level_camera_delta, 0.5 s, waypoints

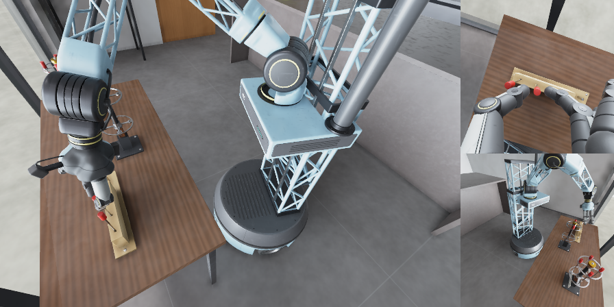R -330 502 275, -21 95 -22, -72 0 69, 28, tips 0 -27 175, 30 125 157, 0 24 178, -30 122 159. Base. Camera 1422, 4 75 66, 100 -5 0

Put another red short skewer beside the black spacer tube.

R500500500500500500491t500504500i500499500m500495500r500503497 B500500500
